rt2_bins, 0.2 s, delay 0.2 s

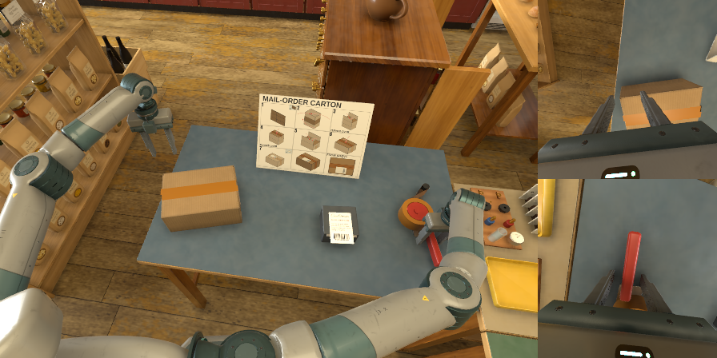R 459 -846 15, 0 0 -100, 4 100 0, 60. L 761 69 199, -9 -1 -100, 10 -99 0, 60. Base. Camera 54 -287 1029, 57 -1 -82, -4 -100 -2

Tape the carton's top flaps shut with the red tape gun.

0 128 128 128 128 129 128 203 128 128 128 128 128 128 135 128 128 128
